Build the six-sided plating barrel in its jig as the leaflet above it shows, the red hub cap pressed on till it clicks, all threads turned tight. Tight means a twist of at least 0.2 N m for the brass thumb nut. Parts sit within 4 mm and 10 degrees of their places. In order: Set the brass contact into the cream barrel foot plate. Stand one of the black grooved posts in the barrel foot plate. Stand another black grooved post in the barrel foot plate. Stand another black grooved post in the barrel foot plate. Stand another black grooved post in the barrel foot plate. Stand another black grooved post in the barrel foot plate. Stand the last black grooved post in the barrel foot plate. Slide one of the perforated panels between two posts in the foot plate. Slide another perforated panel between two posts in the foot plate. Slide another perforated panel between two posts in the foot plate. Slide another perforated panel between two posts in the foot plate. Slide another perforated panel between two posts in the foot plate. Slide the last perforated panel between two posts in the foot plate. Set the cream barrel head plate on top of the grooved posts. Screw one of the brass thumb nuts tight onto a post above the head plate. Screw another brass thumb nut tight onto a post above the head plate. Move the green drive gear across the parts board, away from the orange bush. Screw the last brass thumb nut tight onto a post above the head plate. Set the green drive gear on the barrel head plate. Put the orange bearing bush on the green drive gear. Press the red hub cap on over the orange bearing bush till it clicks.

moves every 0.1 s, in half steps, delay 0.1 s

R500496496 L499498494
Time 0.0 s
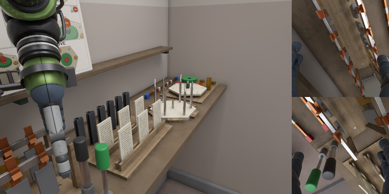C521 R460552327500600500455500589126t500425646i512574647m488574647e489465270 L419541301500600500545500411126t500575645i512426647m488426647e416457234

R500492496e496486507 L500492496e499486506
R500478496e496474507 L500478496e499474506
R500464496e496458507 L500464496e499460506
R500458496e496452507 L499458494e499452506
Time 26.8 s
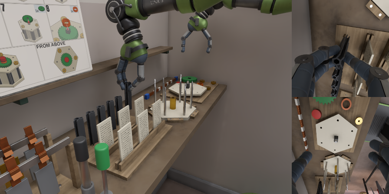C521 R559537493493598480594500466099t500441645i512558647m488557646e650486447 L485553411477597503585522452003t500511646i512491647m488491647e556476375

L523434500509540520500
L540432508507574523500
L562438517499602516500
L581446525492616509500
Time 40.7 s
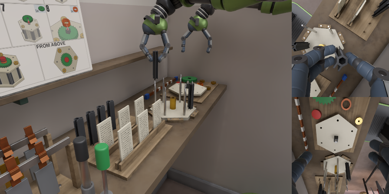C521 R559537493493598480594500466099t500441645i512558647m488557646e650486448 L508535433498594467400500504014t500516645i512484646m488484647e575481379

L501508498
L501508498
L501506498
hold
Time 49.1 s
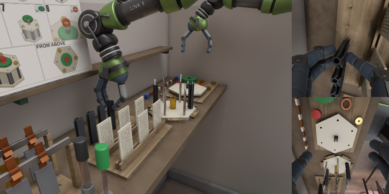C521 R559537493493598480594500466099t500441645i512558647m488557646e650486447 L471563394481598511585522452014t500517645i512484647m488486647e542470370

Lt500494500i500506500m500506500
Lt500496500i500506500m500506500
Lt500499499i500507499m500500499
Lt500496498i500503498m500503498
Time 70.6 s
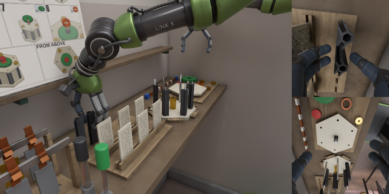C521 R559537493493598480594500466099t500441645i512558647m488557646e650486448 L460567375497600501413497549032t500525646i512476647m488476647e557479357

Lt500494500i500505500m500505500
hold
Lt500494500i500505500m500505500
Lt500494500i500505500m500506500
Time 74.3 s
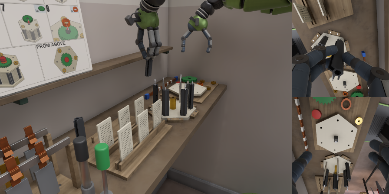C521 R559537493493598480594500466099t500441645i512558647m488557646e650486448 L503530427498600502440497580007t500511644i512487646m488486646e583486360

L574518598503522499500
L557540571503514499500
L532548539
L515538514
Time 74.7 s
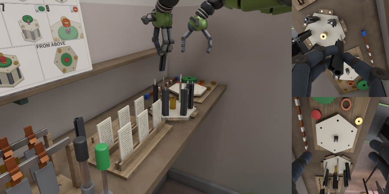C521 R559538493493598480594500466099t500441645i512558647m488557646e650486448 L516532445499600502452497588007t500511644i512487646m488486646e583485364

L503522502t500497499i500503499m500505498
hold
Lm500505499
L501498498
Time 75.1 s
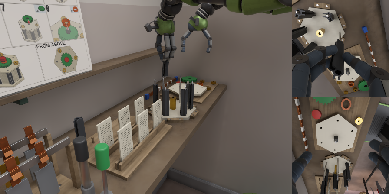C521 R559537493493598480594500466099t500441645i512558647m488557646e650486448 L518537447499600503452497588008t500512645i512487646m488487646e583485364

hold
L498500499498524496500
L490502501495564490500
L485502505494580487500
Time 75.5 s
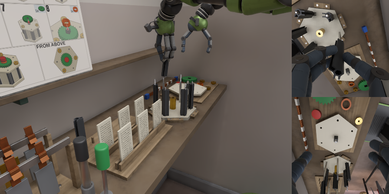C521 R560537493493598480594500466099t500441645i512558647m488557646e650486448 L518537447500600503455498589008t500512645i512487646m488487646e582485364

L488502504496560491500
L494502501
L501506498498508499500
L504506498
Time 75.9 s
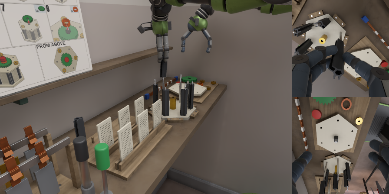C521 R559538494493598480594500466099t500441645i512558647m488557646e650486448 L515538448506600499490502599008t500512645i512487646m488487646e576483369

L504508498
L501508498
L501508498t500496498m500505498
Lt500495498i500504499m500506497
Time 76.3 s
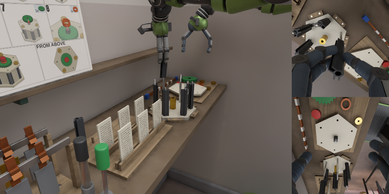C521 R560537493493598480594500466099t500441645i512558647m488557646e650486448 L516539447506600498490502600008t500512645i512487646m488487646e575483370

Lt500494498
hold
hold
L502498497
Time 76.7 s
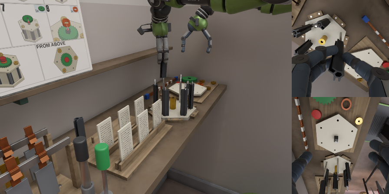C521 R559538493493598480594500466099t500441645i512558647m488557646e650486448 L515539448506600498490502600007t500511644i512487645m488487646e575483370

L502492497
hold
Lt500497499i500502500m500505499
hold
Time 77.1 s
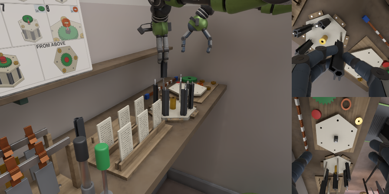C521 R559538493493598480594500466099t500441645i512558647m488557646e650486448 L516539447506600498490502600007t500512645i512487646m488487646e575483370

hold
L504496498
L502496497501500498500
L501500498
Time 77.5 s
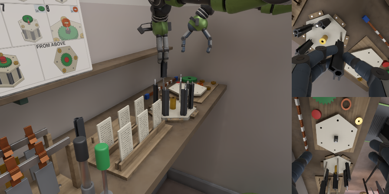C521 R559537493493598480594500466099t500441645i512558647m488557646e650486448 L516539447506600498490503599008t500512645i512487646m488487646e575483370

L501506498
L501516498
L501526498
L501548498
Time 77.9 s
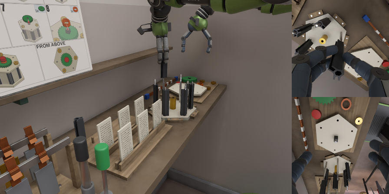C521 R559537493493598480594500466099t500441645i512558647m488557646e650486448 L516540447507600498490502600008t500512645i512487646m488487646e575483370

L501568498502500501500
L503582499
L503586499
L501586498i500503499m500505498
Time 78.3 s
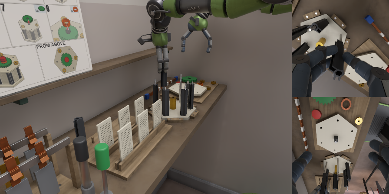C521 R559537493493598480594500466099t500441645i512558647m488557646e650486448 L516552447507600499490502600008t500512645i512487646m488487646e574483371

L502582497t500495498m500506497
L501560498t500494497i500504498m500507497
L501536498
Lt500494498m500506498
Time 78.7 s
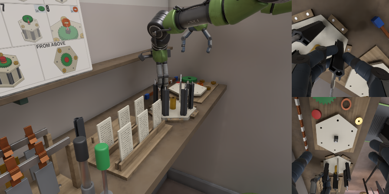C521 R559537493493598480594500466099t500441645i512558647m488557646e650486448 L516565447507600499490502600007t500512645i512488646m488487646e572482373

L503504499t500497500i500501500m500504499
hold
Lt500497499
L501498498i500502499m500505498
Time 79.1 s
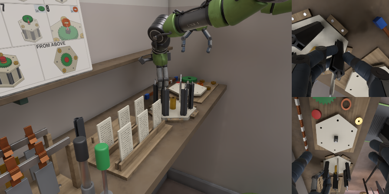C521 R560537493493598480594500466099t500441645i512558647m488557646e650486448 L516566447506600499490502600008t500512645i512487646m488487646e572482373

Lm500504499
L501500498t500499500i500501500m500501500
Lt500501500i500499500m500499500
Lt500502500i500497500m500498500
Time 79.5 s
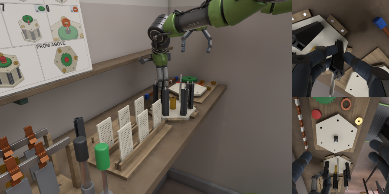C521 R559538493493598480594500466099t500441645i512558647m488557646e650486448 L516566447506600499490502600008t500512645i512487646m488486646e572482373

Lt500504500i500496500m500496500
L501496498t500505500i500495500m500495500
L501490498t500511500i500491500m500491500
L501470498t500509500m500493500
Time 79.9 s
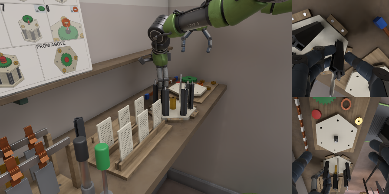C521 R559537493493598480594500466099t500441645i512558647m488557646e650486448 L516567447506600499490502600016t500516645i512483646m488483646e572482373

L501446498
L503420499
L500406496500498500500
L488408481500492500500
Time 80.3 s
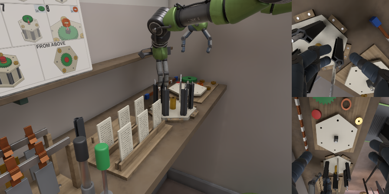C521 R559537493493598480594500466099t500441645i512558647m488557646e650486448 L516559447506600499490501600031t500525645i512476646m488476647e574483371

L474420458500484500500
L449444426501472503500
L428466396501462503500
L416486377501454503500
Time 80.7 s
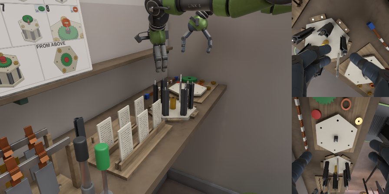C521 R560538493493598480594500466099t500441645i512558647m488557646e650486448 L510544439506600500479501598032t500525645i512476646m488476647e577484365

L411496371501452503500
L412504370500452504500
L411504371500452504500
L411506371498454503500
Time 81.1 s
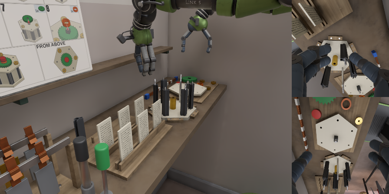C521 R559537493493598480594500466099t500441645i512558647m488557646e650486448 L496543420504600502455500590032t500525645i512476646m488476647e578485361

L411504371498454503500
L409504370498454503500
L409506370499454506500
L411512371497456505500
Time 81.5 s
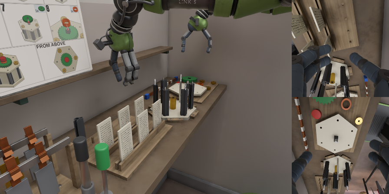C521 R559537493493598480594500466099t500441645i512558647m488557646e650486448 L480544398502600503432499574032t500525645i512476646m488476647e574484358

L416520377497460505500
L434534402498466503500
L453548431498476503500
L473562467498486503500
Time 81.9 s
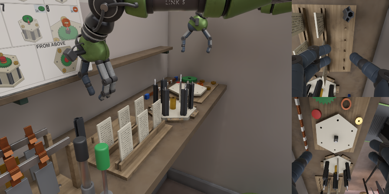C521 R559537493493598480594500466099t500441645i512558647m488557646e650486448 L465549375499600503415498553032t500525645i512476646m488476647e565482356

L482568491
L487564506
L486554510
L489538510
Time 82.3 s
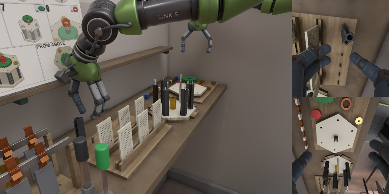C521 R559537493493598480594500466099t500441645i512558647m488557646e650486448 L461559372498600502413498549032t500525645i512476646m488476647e561481356

L494524506
L498512503
hold
hold
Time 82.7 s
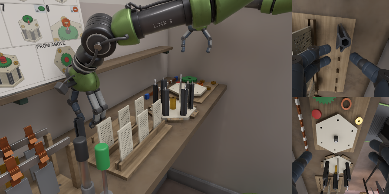C521 R559537493493598480594500466099t500441645i512558647m488557646e650486448 L459565374498600501413497549032t500525645i512476646m488476647e557479357

hold
L493502481
L483506466500502500500
L477506457
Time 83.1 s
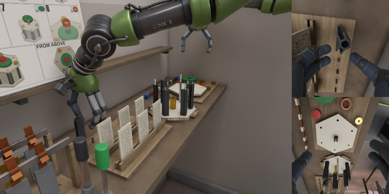C521 R559537493493598480594500466099t500441645i512558647m488557646e650486448 L458565372498600502413497549032t500525645i512476646m488476647e556479356

L479504461
L488502474
hold
hold
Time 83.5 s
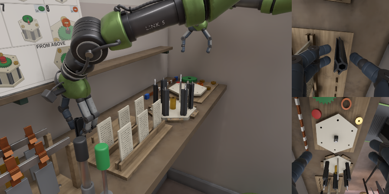C521 R559537493493598480594500466099t500441645i512558647m488557646e650486448 L455567366498600502413497550032t500525645i512476646m488476647e551477354

hold
hold
hold
Lt500495500i500504500m500505500
hold
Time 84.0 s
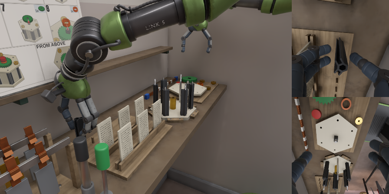C521 R559537493493598480594500466099t500441645i512558647m488557646e650486448 L455566366498600502413497550032t500525645i512476646m488476647e551477354

Lt500495500m500505500
Lt500495500i500504500m500505500
Lt500495500m500505500
Lt500495500i500504500m500505500
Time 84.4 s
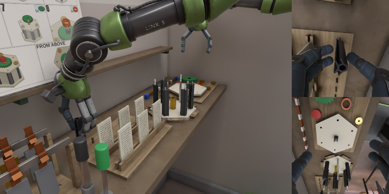C521 R559537493493598480594500466099t500441645i512558647m488557646e650486448 L455566366498600502413497550021t500519645i512480646m488481647e551477354

Lt500495500i500504501m500505500
Lt500501500m500500499
Lt500498499i500501500m500502499
Lt500494497i500502498m500505498
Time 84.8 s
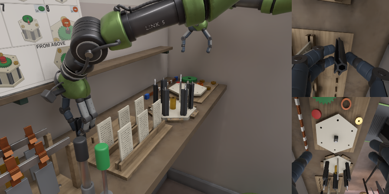C521 R559537493493598480594500466099t500441645i512558647m488557646e650486448 L455566366498600502413497550016t500517646i512483647m488484647e551477354

Lt500490496i500504497m500507498
Li500505498m500507498
L503492499i500506498m500507498
L503482499t500495499i500504499m500506499
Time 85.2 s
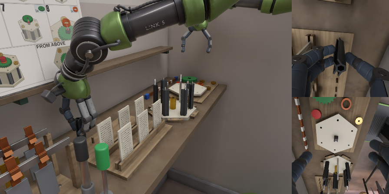C521 R559537493493598480594500466099t500441645i512558647m488557646e650486448 L455567366498600502413497550014t500515645i512483646m488484647e551477354

L503472499
L503466499
L502468501m500505498
L500474500
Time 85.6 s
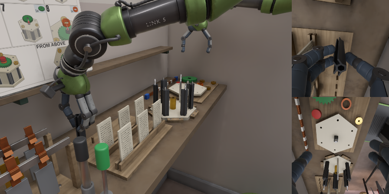C521 R559537493493598480594500466099t500441645i512558647m488557646e650486448 L455562366498600502414497550014t500515645i512483646m488485647e553478354

L506482499
L510486495
L518480490
L519464488
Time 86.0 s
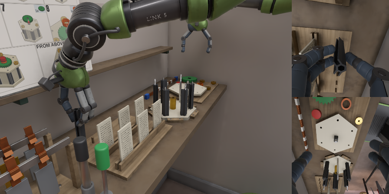C521 R559537493493598480594500466099t500441645i512558647m488557646e650486448 L456559366498600501414497550014t500515645i512483646m488484647e556479354

L518450490
L513440494
L517436511500508500500
L535438534500520500500
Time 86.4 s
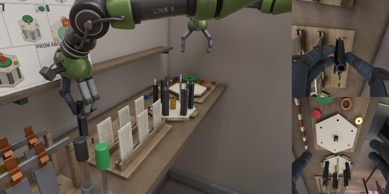C521 R559537493493598480594500466099t500441645i512558647m488557646e650486448 L458552364498600502414497550014t500515645i512483646m488484647e560480354

L560444563500534500500
L584454585500544500500
L597462601500550500500t500493498i500505499m500506498
L603470607500552500500t500492497i500506498m500507497
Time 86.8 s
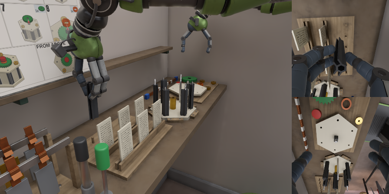C521 R559537493493598480594500466099t500441645i512558647m488557646e650486448 L468542375498600502425497567014t500515645i512483646m488484647e571484355

L605472608501554498500
L605474608501556498500
L604476609501560498500
L604476609501560498500
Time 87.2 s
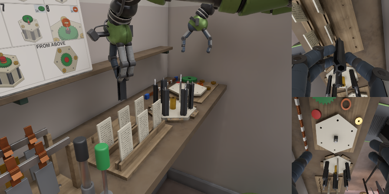C521 R559537493493598480594500466099t500441645i512558647m488557646e650486448 L486537394498600502451497587014t500515645i512483646m488485646e580485356

L605476608501562498500
L605474608501562498500
L605476608501564498500
L604476609501564498500
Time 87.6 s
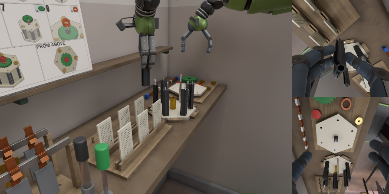C521 R559537493493598480594500466099t500441645i512558647m488557646e650486448 L504533413499600502486498599014t500515645i512483646m488485646e585486357

L604476609502566497500
L604476609502566497500
L600484607502564497500
L598498603501562498500
